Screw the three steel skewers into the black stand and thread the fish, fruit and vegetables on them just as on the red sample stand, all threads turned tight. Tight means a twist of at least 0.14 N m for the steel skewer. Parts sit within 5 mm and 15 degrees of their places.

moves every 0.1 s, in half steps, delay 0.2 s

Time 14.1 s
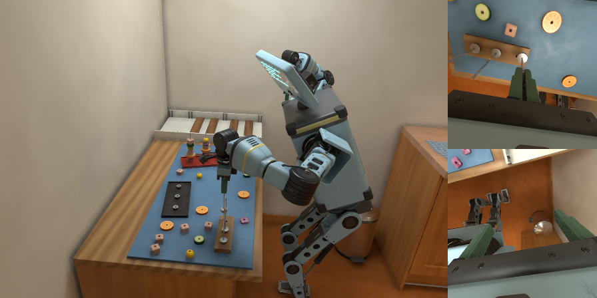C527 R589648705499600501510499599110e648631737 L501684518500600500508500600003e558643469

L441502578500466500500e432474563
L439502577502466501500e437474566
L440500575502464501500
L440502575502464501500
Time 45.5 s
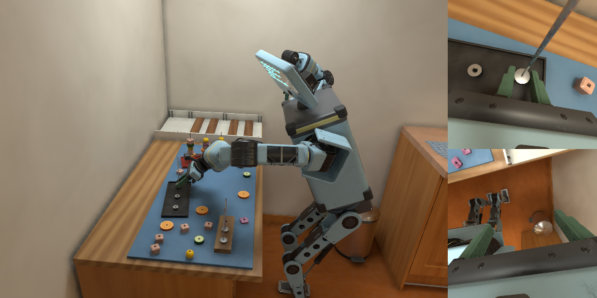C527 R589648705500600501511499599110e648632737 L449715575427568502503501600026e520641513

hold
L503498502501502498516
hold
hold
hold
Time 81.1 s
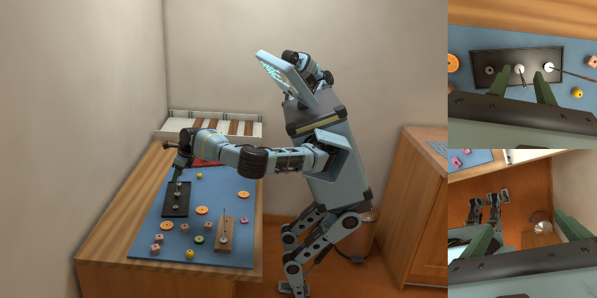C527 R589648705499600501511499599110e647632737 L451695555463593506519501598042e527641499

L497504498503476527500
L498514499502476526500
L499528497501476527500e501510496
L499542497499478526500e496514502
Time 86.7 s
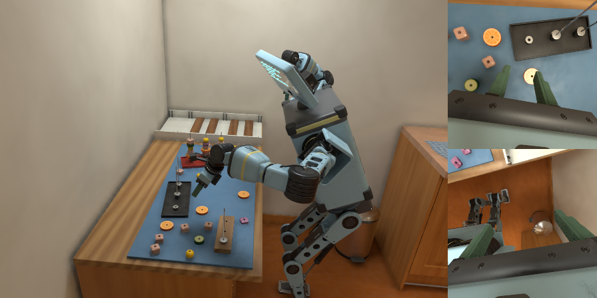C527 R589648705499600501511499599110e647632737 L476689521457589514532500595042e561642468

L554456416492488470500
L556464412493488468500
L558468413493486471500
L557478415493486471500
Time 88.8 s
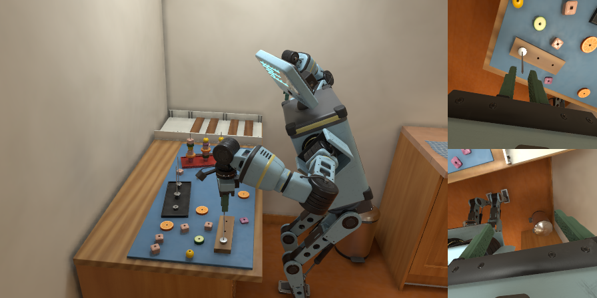C527 R589648705500600501511499599110e647632737 L502681483500600500488500599022e574649462

L500548500
L500536500
L500518500
L500506500
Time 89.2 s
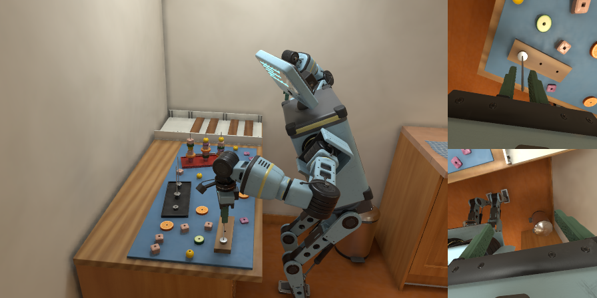C527 R589648705499600501510499599110e647632737 L502693483500600500488500599022e575652461

hold
L500500500500500500478
hold
hold
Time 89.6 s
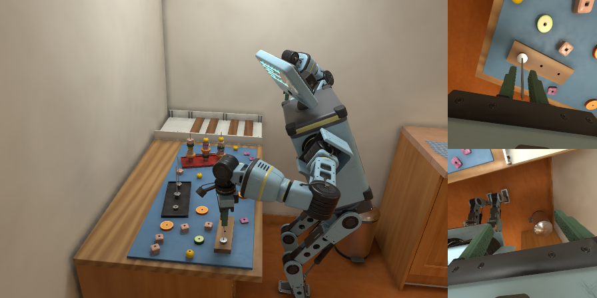C527 R589648705499600501511499599110e647632737 L502694483500600500488501599022e575652461

hold
hold
hold
L500484500
L499466502500498500500
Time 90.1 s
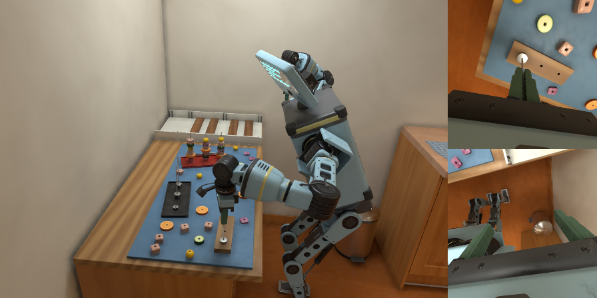C527 R589648705499600501510499599110e647632737 L502694483500600500488501599003e575652461

L490456510500494500500
L481456524500490500500
L465470544500482500500
L449486560500474500500
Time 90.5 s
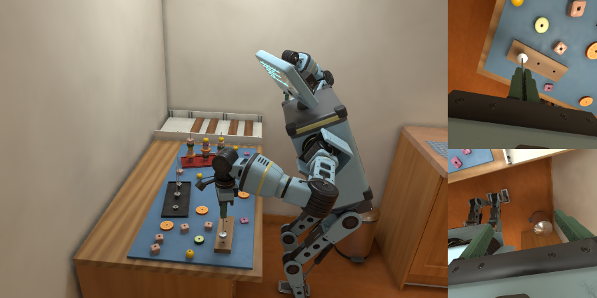C527 R589648705499600501511499599110e647632737 L500686485500600500484500599003e572649462

L439496570501468498500e436462533
L436500575500466500500
L435500576500466500500
L436502575502468501500
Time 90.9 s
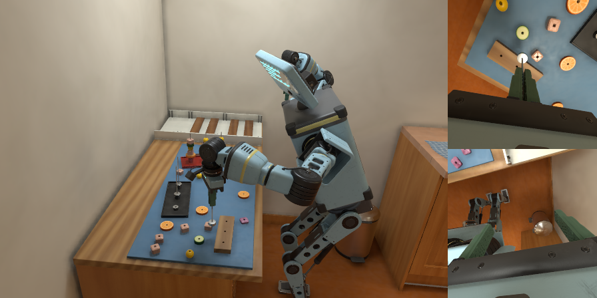C527 R589648705500600501511499599110e647632737 L488684500501600500462501592003e557641469

L435502576502466501500
L436502575500466500500
L435502576500466500500
L436502575500468500500
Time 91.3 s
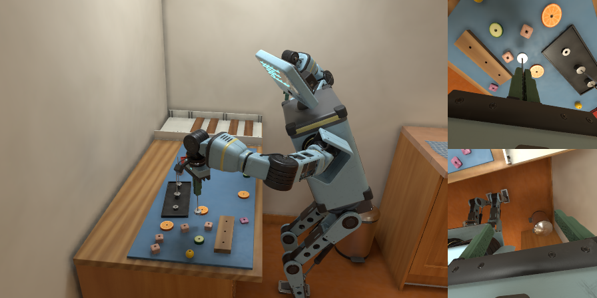C527 R589648705500600501510499599110e647632737 L475685514501600500442500581003e546638478

L440502568500470500500e445488572
L448500561499472502500e456488567
L461500546501478503500
L474500531502486501500
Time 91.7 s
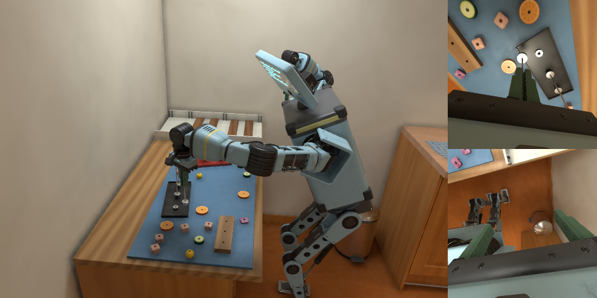C527 R589648705500600501510499599110e647632737 L460685531501600500423501563003e529634497

L488500514
L497500505
hold
hold
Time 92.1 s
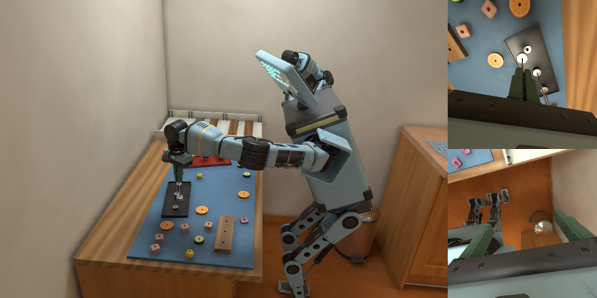C527 R589648705500600501510499599110e647632737 L457685535500600500419500558003e526635502

L488508499
L477518498
L478528500
L488530499
L496526499
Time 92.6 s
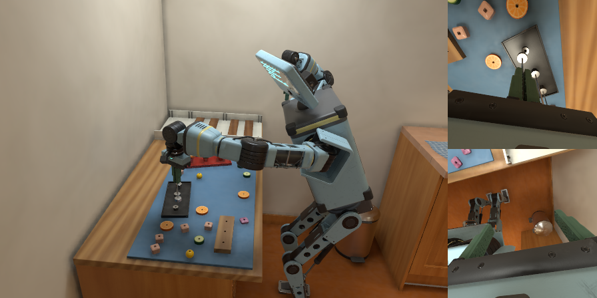C527 R589648705499600501511499599110e647632737 L454688535500600500419500558003e524637505

L498516499
L500512500
L500516500
hold
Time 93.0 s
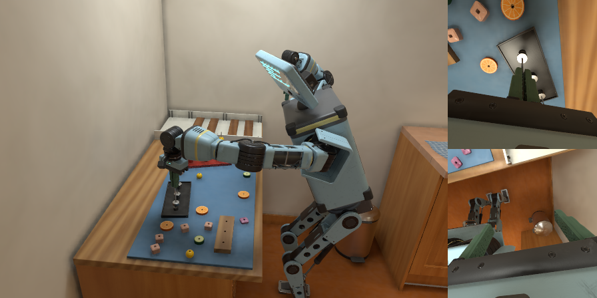C527 R589648705499600501511499599110e647632737 L453692535500600500419500558003e524638505

L498518499
hold
hold
L498506499
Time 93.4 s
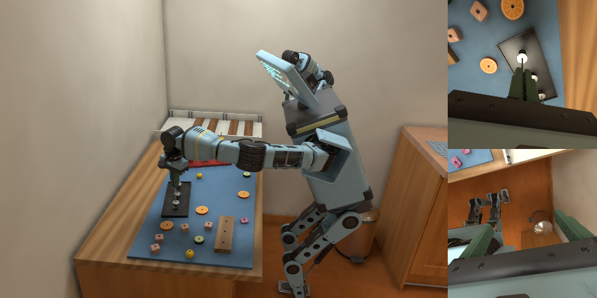C527 R589648705499600501510499599110e647632737 L453692535500600500419500558003e524638505

L501494498
L508478498
L517464500
L520468502
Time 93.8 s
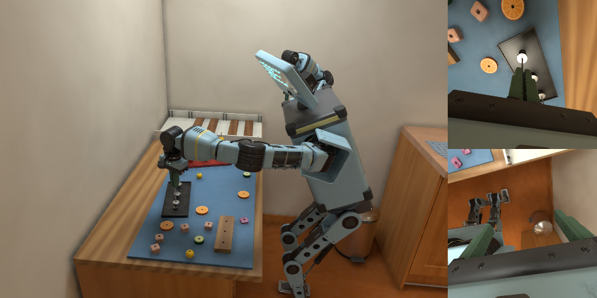C527 R589648705500600501510499599110e647632737 L453691535500600500419500558003e524638505

L518480503
L510492500
L503498499
hold
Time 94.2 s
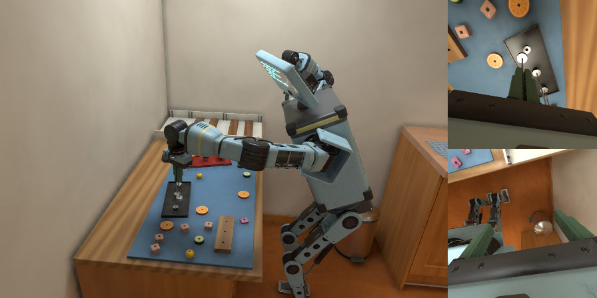C527 R589648705499600501511499599110e647632737 L457685535500600500419500559003e526635502

hold
L488508499
L477520498
L478528500
L487532501
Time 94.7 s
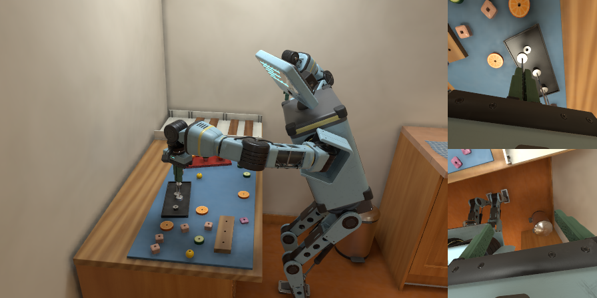C527 R589648705499600501511499599110e647632737 L455686535500600500419500558003e525636504

L493526500
L497516501
L500512500
L500516500
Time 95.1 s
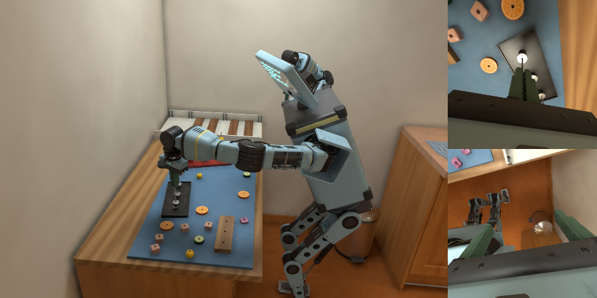C527 R589648705499600501510499599110e647632737 L453692535500600500419500558003e524638505

hold
hold
L500518500500542500500
L500518500500586500500
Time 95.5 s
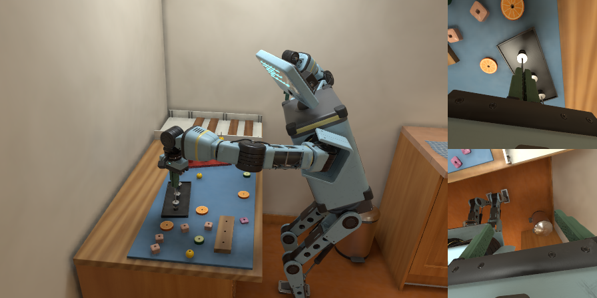C527 R589648705499600501510499599110e647632737 L453692535500600500419500558003e524639505

L498516499500604500500e498506499
L498516499500604500500e501504498
L500516500499604502500
L501516498499604502500
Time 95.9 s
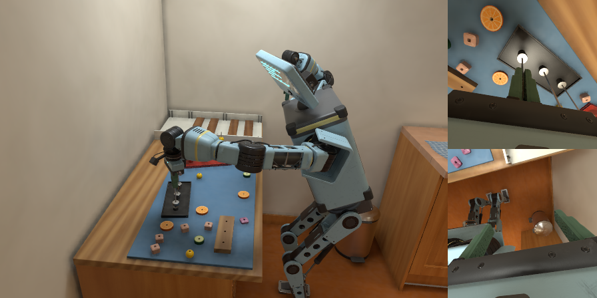C527 R589648705499600501510499599110e647632737 L453692535500600500466500594004e524639505

L499514497498604499500
L499514497498604499500
L501512498498606499500
L502502501500606500500
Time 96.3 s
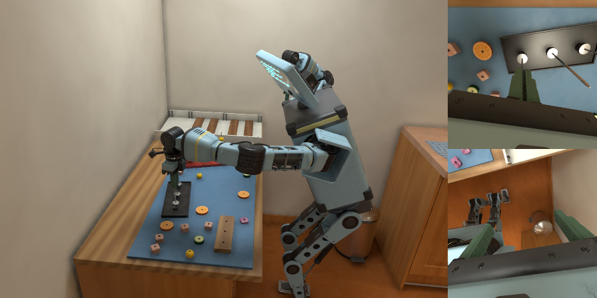C527 R589648705500600501510499599110e647632737 L452694535500600499550501587004e523641504

L502500501500604500500
L500500500500602500500e499498502
L500500500499602502500
L500500500499604502500
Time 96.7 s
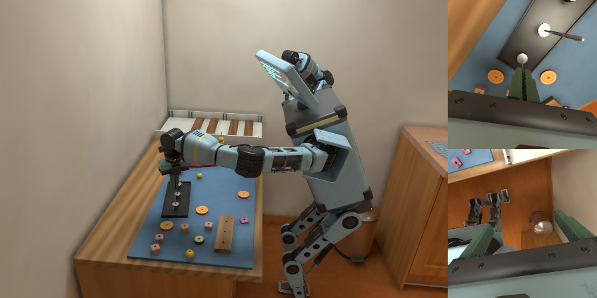C527 R589648705499600501510499599110e647632737 L453694535500600500597500526003e523642504

L500500500499604502500
L500500500501604503500
L500500500501604503500
L499500502501604503500
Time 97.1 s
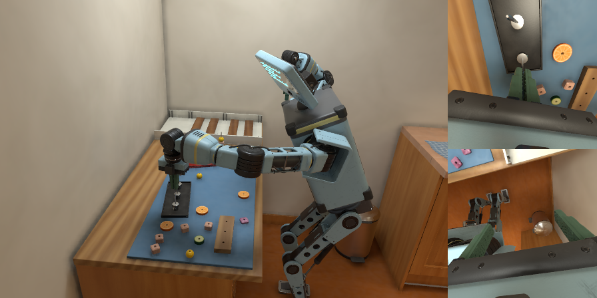C527 R589648705499600501511499599110e647632737 L453694535501600500587499450003e523643504

L499500502501602503500e501498498
L499500502501602503500
L499500502501604503500
L499502502502598504510
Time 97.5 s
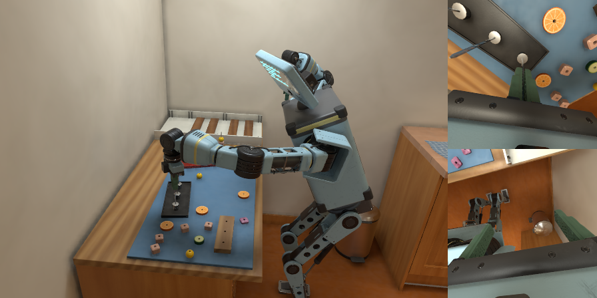C527 R589648705499600501510499599110e647632737 L453694535501600500527499404003e523643504

L499500502502560504509
L500500500501522503500
hold
hold
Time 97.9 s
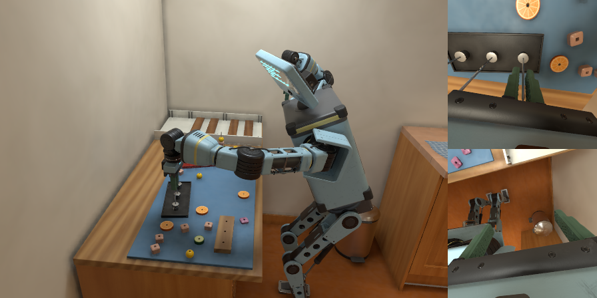C527 R589648705499600501510499599110e647632737 L453694535500600500481500402012e523644504

hold
L499500502501454498500
L499500502501410498500
L500502500501394498500
L501502498500392500500e502494497
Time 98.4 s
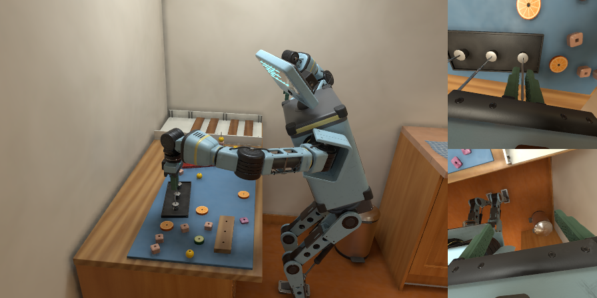C527 R589648705499600501511499599110e647632737 L453694535500600500504500400012e523644504

L501500498500392500500
L500498500500392500500
L499500502501392498500
L499502502501394498500e501492503
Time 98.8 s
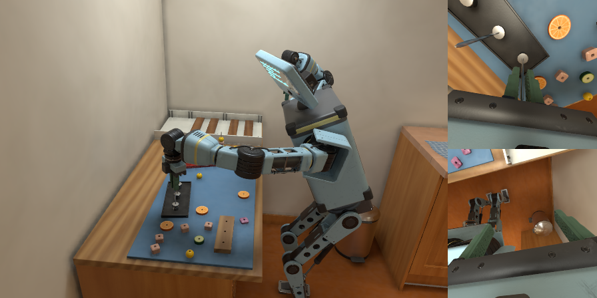C527 R589648705499600501511499599110e647632737 L453694535500600500575500434012e523643504

Re505496496 L500502500501394498500
L501498498500394500500
L501498498500392500500
L500502500501392498500
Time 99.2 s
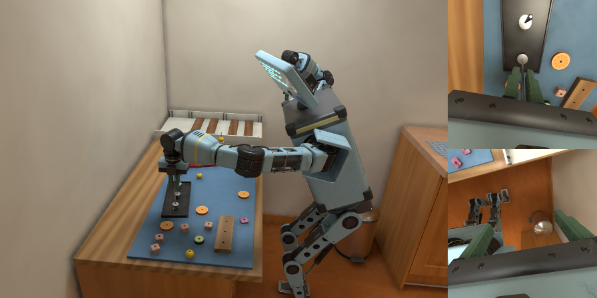C527 R589648705499600501510499599110e648631737 L453694535500600500600500508012e523642504

L499502502501392498500
L500500500500392500500
L500500500500392500500
L500500500500392500500
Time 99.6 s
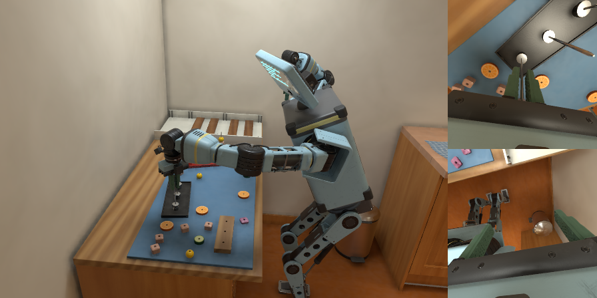C527 R589648705500600501510499599110e648631737 L453694535500600500570500571012e523642504

L500500500501392498500e502490501
L500500500501394498500
L500500500499394497500
L500500500499392497500
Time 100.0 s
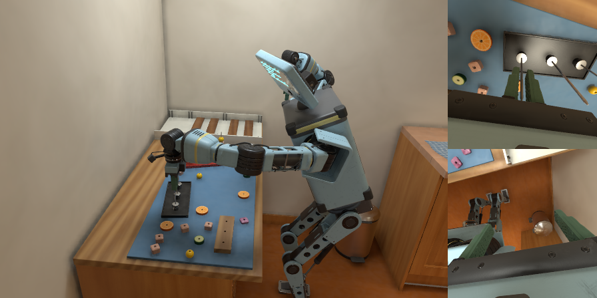C527 R589648705499600501510499599110e648631737 L453694535500600500497500600012e524640504

L500500500500392500500
L500500500500394500500
L500500500501392498500
L500500500501392498500e499490502
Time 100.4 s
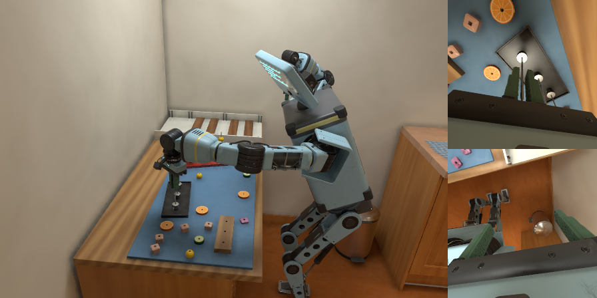C527 R589648705500600501510499599110e648631737 L453694535500600500426500567012e524640505

L500500500498392499500
L502500501498392499500
L502502501501394498500
L500500500501400498500
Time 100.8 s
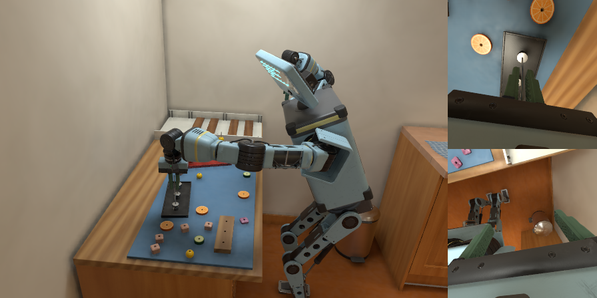C527 R589648705499600501511499599110e648631737 L453694535500600500402500482012e524638505

L498500499500438500500
L500500500500478500500
hold
L500500500500500500488
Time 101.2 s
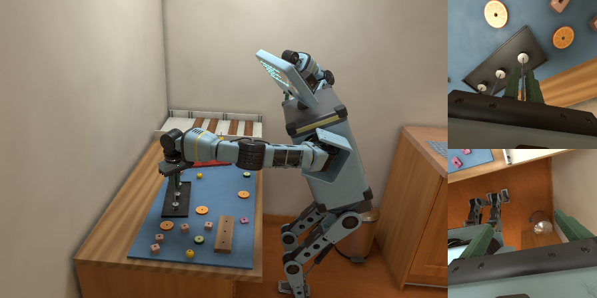C527 R589648705499600501510499599110e648631737 L453694535500600500427500432012e524637505

hold
hold
hold
L502500501501508498500
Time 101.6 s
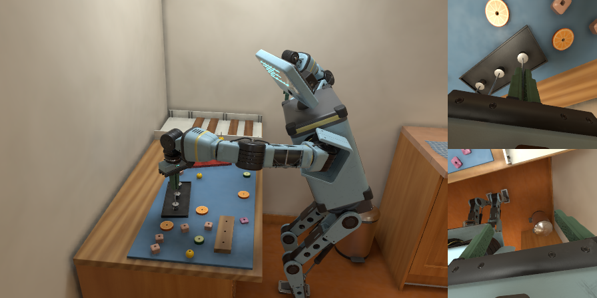C527 R589648705499600501510499599110e648631737 L452694535500600500428500430004e524637505

L502500501500546500500
L502500501500586500500e500502500
L502500501500604500500
L502500501500608500500
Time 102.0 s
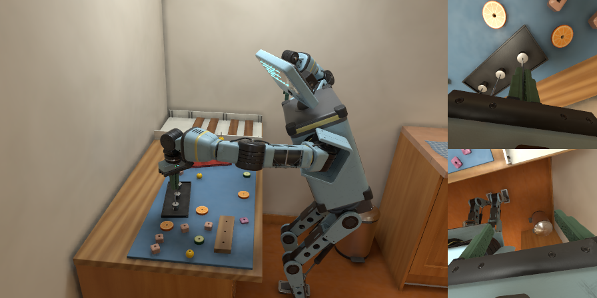C527 R589648705500600501510499599110e648631737 L453694535500600500414500449003e524637505

L502500501500608500500
L502500501500608500500
L502500501500608500500
L502500501502608501500e498500499
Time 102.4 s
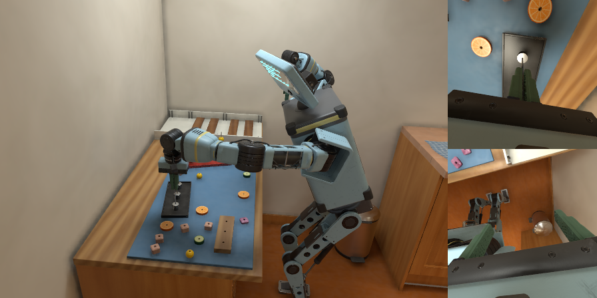C527 R589648705500600501510499599110e648631737 L453694535500600500402500517003e524639505

L502500501502608501500
L499500502501608503500
L499500502501608503500
L499500502501608503500
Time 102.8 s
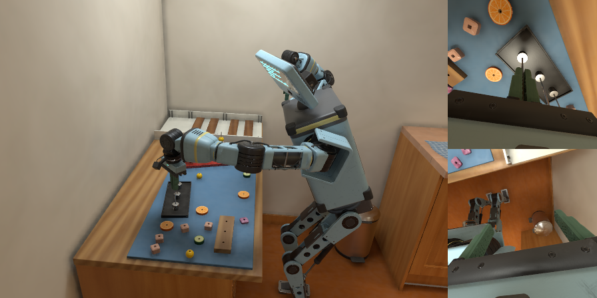C527 R589648705500600501510499599110e648631737 L453694535501600500454501589003e523640505

L499500502501608503500
L499500502501608503500
L499500502503608502500
L499500502502608501500e505496496
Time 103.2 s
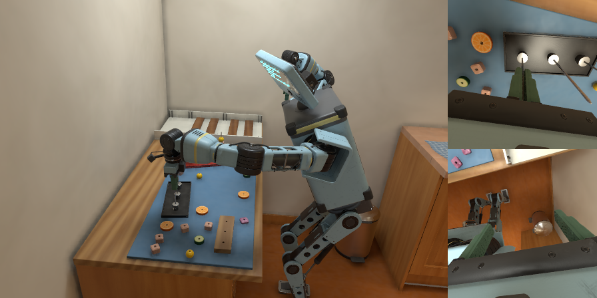C527 R589648705499600501510499599110e648631737 L453694535501600499523501597003e523641505

L499500502502608501500
L499500502502608501500
L499498502502608501500
L499498502502608501500
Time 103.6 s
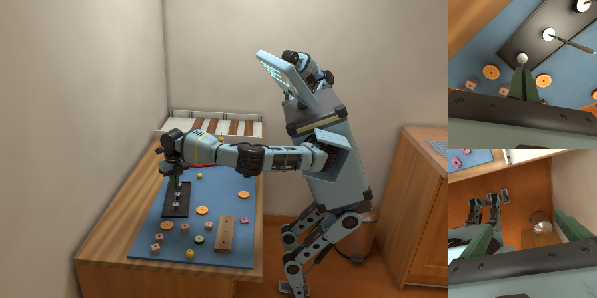C527 R589648705499600501511499599110e648631737 L453694535501600499591500541003e523642505

L499498502502608501500
L499498502502608501500
L499498502502608501500
L499498502502608501500
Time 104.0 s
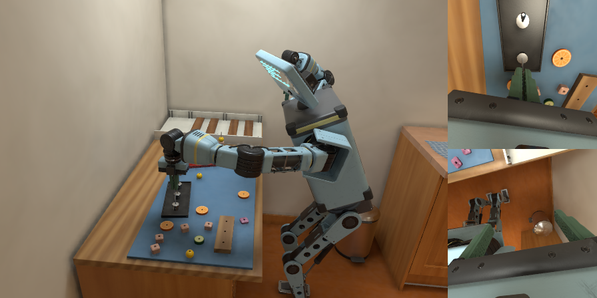C527 R589648705499600501510499599110e648631737 L453695535500600499593499462003e523643504

L499498502502608501500e501500498
L499498502502608501500
L501498503502608501500
L499498502502600501510
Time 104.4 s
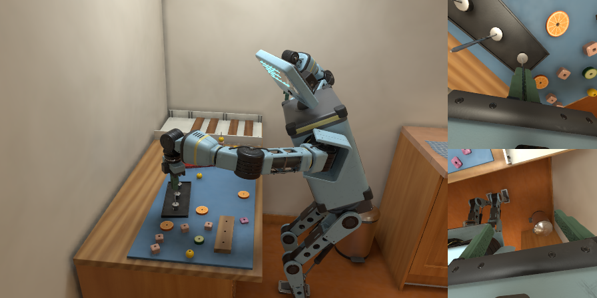C527 R589648705499600501510499599110e648631737 L453695535500600499536499407003e523644504

L499498502502562501509
L500498500502522501500
L501502498
hold
